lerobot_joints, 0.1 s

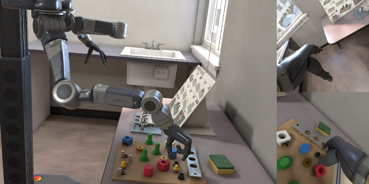R joints 57 45 -47 55 40 -54 -14, 583 -479 49, 0 0 -100, 99 -14 0, 15, tips 15 25 124, 15 68 126, 6 43 74, -10 40 66, -21 39 60. L joints 17 83 99 123 -54 -114 -136, 245 437 205, 0 0 -100, -100 0 0, 96, tips 15 12 123, 21 -106 124, 4 -106 125, -13 -107 122, -28 -104 102. Torso joints 576. Base. Camera 305 -1387 556, 12 95 -28, 99 -10 8
{"right_j1.pos": 56.5, "right_j2.pos": 45.4, "right_j3.pos": -47.3, "right_j4.pos": 55.5, "right_j5.pos": 39.9, "right_j6.pos": -53.8, "right_j7.pos": -14.2, "right_grip.pos": 16, "right_thumb_x.pos": 15.0, "right_thumb_y.pos": 25.5, "right_thumb_z.pos": 124.5, "right_index_x.pos": 15.4, "right_index_y.pos": 68.3, "right_index_z.pos": 125.8, "right_middle_x.pos": 6.2, "right_middle_y.pos": 43.3, "right_middle_z.pos": 74.2, "right_ring_x.pos": -9.7, "right_ring_y.pos": 40.3, "right_ring_z.pos": 66.1, "right_little_x.pos": -21.0, "right_little_y.pos": 38.9, "right_little_z.pos": 59.6, "left_j1.pos": 16.6, "left_j2.pos": 83.2, "left_j3.pos": 99.1, "left_j4.pos": 122.7, "left_j5.pos": -54.4, "left_j6.pos": -114.0, "left_j7.pos": -135.7, "left_grip.pos": 100, "left_thumb_x.pos": 15.1, "left_thumb_y.pos": 12.0, "left_thumb_z.pos": 123.1, "left_index_x.pos": 21.1, "left_index_y.pos": -105.7, "left_index_z.pos": 124.2, "left_middle_x.pos": 4.0, "left_middle_y.pos": -106.2, "left_middle_z.pos": 125.3, "left_ring_x.pos": -12.5, "left_ring_y.pos": -106.9, "left_ring_z.pos": 121.5, "left_little_x.pos": -28.1, "left_little_y.pos": -104.4, "left_little_z.pos": 102.2, "t1.pos": 576.5, "forward.pos": 0.0, "left.pos": 0.0, "turn_left.pos": 0.0}

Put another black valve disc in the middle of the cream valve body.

{"right_j1.pos": 56.6, "right_j2.pos": 45.1, "right_j3.pos": -47.4, "right_j4.pos": 55.6, "right_j5.pos": 39.6, "right_j6.pos": -53.6, "right_j7.pos": -14.1, "right_grip.pos": 16, "right_thumb_x.pos": 15.1, "right_thumb_y.pos": 25.3, "right_thumb_z.pos": 124.5, "right_index_x.pos": 15.3, "right_index_y.pos": 68.1, "right_index_z.pos": 125.8, "right_middle_x.pos": 6.6, "right_middle_y.pos": 43.4, "right_middle_z.pos": 74.4, "right_ring_x.pos": -9.8, "right_ring_y.pos": 40.5, "right_ring_z.pos": 65.6, "right_little_x.pos": -20.8, "right_little_y.pos": 38.8, "right_little_z.pos": 59.5, "left_j1.pos": 16.6, "left_j2.pos": 83.2, "left_j3.pos": 99.1, "left_j4.pos": 122.7, "left_j5.pos": -54.4, "left_j6.pos": -113.9, "left_j7.pos": -135.7, "left_grip.pos": 100, "left_thumb_x.pos": 15.1, "left_thumb_y.pos": 12.0, "left_thumb_z.pos": 123.1, "left_index_x.pos": 21.1, "left_index_y.pos": -105.7, "left_index_z.pos": 124.2, "left_middle_x.pos": 4.0, "left_middle_y.pos": -106.2, "left_middle_z.pos": 125.3, "left_ring_x.pos": -12.5, "left_ring_y.pos": -106.9, "left_ring_z.pos": 121.5, "left_little_x.pos": -28.1, "left_little_y.pos": -104.4, "left_little_z.pos": 102.2, "t1.pos": 576.5, "forward.pos": 0.0, "left.pos": 0.0, "turn_left.pos": 0.0}
